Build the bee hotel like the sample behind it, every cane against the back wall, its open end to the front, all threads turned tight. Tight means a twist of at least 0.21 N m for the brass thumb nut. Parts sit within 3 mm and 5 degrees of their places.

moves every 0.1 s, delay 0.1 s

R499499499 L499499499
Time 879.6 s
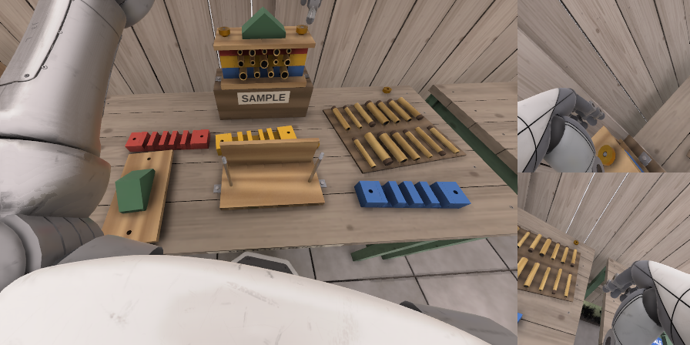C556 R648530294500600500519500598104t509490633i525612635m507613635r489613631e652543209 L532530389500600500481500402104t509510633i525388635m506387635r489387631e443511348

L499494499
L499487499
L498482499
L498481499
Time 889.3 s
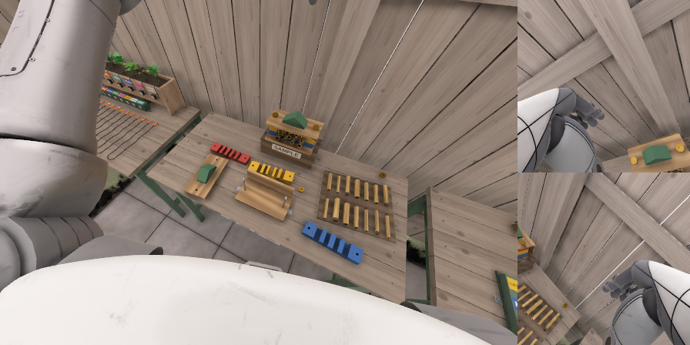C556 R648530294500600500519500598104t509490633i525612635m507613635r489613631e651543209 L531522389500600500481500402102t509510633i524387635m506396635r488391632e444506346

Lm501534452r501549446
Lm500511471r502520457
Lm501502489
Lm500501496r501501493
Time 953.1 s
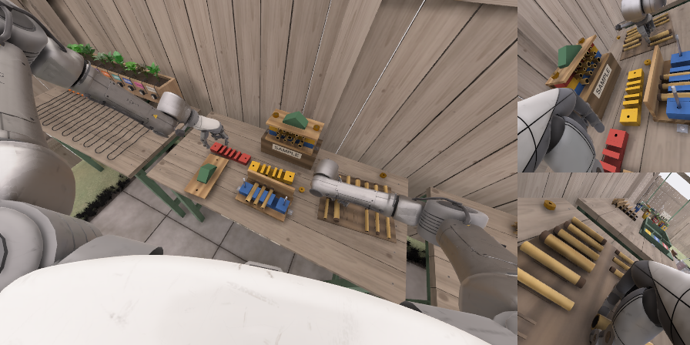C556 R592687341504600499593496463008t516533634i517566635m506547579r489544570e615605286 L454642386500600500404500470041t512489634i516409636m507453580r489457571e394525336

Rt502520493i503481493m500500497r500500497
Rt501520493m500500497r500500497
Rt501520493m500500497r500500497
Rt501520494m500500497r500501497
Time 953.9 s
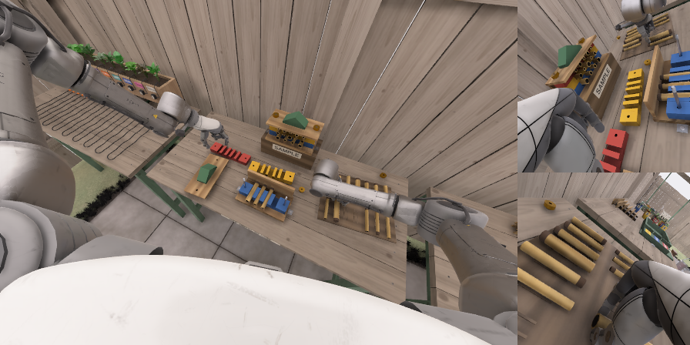C556 R592687341504600499593496463007t516534634i517566635m507547571r489545562e615605286 L454642386500600500404500470041t512489634i516409636m507453580r489457571e394525336

Rt501520493m500501498
Rt501520493m500501498r499502499
Rt501520493
Rt501520493
R500494498t501519493
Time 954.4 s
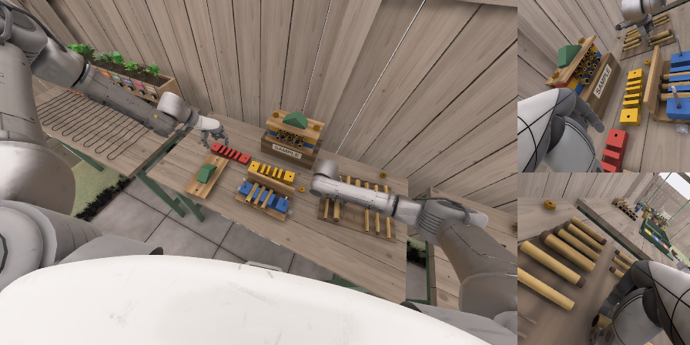C556 R592687341504600499593496463007t516534634i517566635m507548568r489547560e615605286 L454642386500600500404500470041t512489634i516409636m507453580r489457571e394525336

R500483498t501519493e506491504
R498471498500496501500t501519493
R494461497500489500500t501520494
R489464495500481500500t501520494
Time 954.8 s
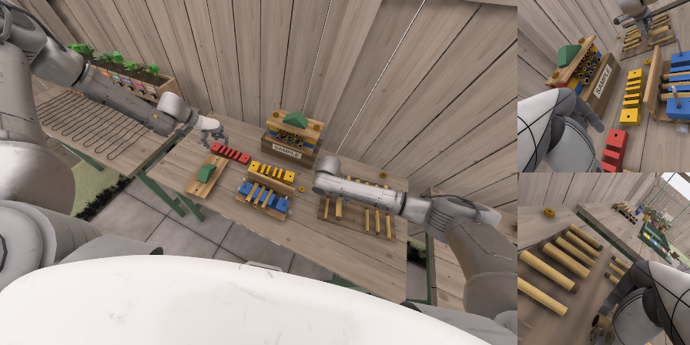C556 R592678340503600499594497467007t516534633i517566635m507548567r488547560e618602286 L454641386500600500404500470041t512489634i516409636m507453580r489457571e394524336

R485476493500475500500t501520494
R483486492499471500500t501520493e510484502
R482490492499469500500t501520493e509484503
R482490492500469500500t501520493e509484502
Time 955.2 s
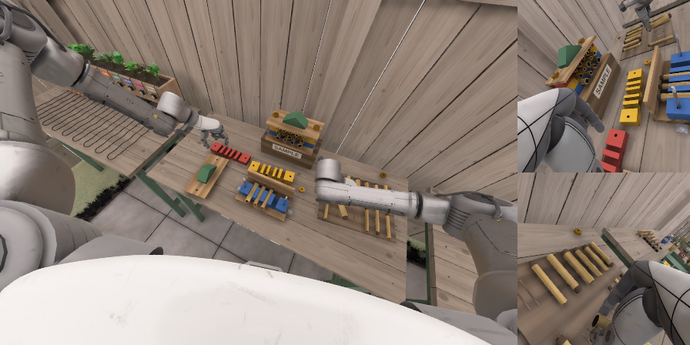C556 R585669338504600500600496504007t516534634i517566635m507548567r488547560e624596286 L454641386500600500404500470041t512489634i516409636m507453580r489457571e394525336

R482490492500469501500t501520493e509485500
R483490492500470501500t501520493e510484500
R483490492500470500500t501520493e510484500
R482490492500470500500t501520493e510485499
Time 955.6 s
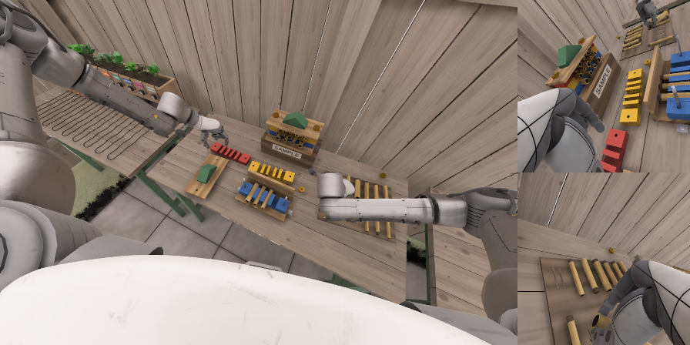C556 R578665335503600502589496546007t516534634i517566635m507548567r488547560e628589286 L454642386500600500404500470041t512489634i516409636m507453580r489457571e394525337

R482490492500469501500t501520493e511482498
R483490492500469501500t501520493e511481498
R483490492500469501500t501520493e511481497
R482490492500470501500t501520493e510481497
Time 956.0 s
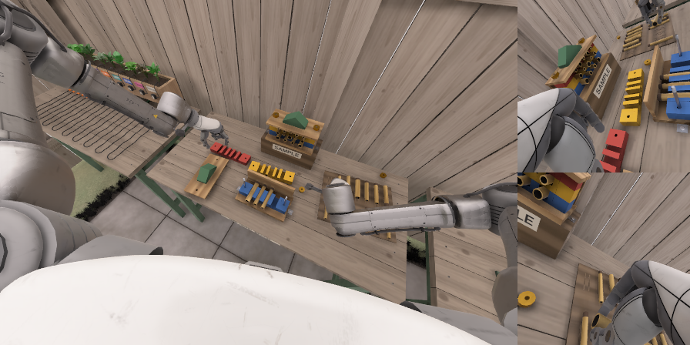C556 R570661333503600503560496580007t516534634i517566635m507548567r488547560e632582285 L454642386500600500404500470041t512489634i516409636m507453580r489457571e394525337

R483490492500470501500t501520493e510480496
R483490492500469501500t501520493e510479496
R483490492500469501500t501520493e510479496
R481490493500469501500t501520493e508479498
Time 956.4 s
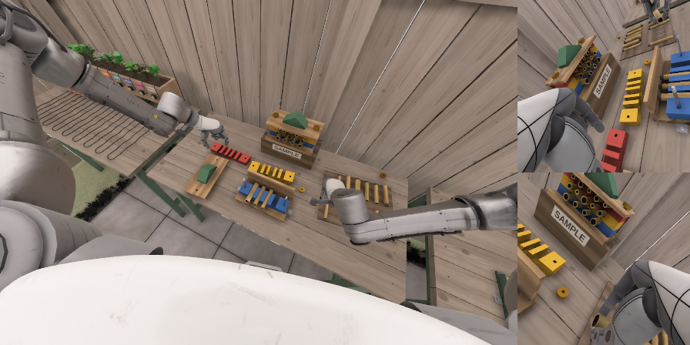C556 R563657330501600504519496598007t516534634i517566635m507548567r488547560e636574284 L454642386500600500404500470041t512489634i516409636m507453580r489457571e394525337

R480490493500469501500t501520493e506478500
R476491494500469501500t501520493e502481504
R470492494500469501500t501520493e498484510
R463493495500469501500t501520493e489487520
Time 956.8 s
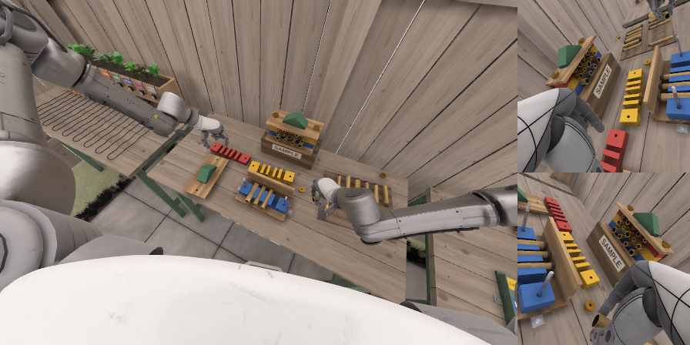C556 R553654327500600504475496597007t516534634i517566635m507548567r488547560e638567284 L453642386500600500404500470041t512489634i516409636m507453580r489457571e394525337

R457494496500470501500t501520493e482489528
R449496497499470501500t501520493e474491536
R442497497499470501500t501520493e465493542
R439503497500470501500t501520493e457497544
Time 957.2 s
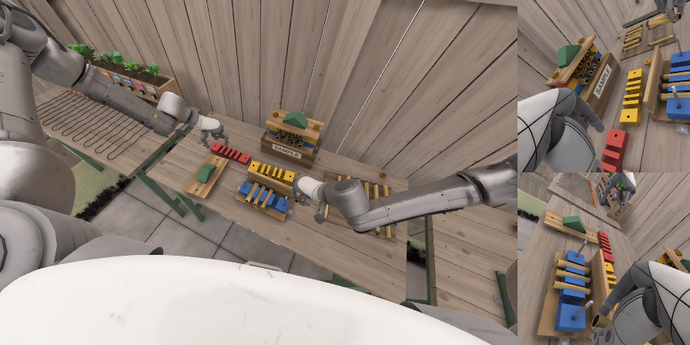C556 R534652325498600503436496577007t516534634i517566635m507548567r488547560e632562295 L453641386500600500404500470041t512489634i516409636m507453580r489457571e394525337

R441514498500472501500t501520493
R455529498499479500500t501520493
R476544499499490500500t501520493
R492548499500497501500t501520493
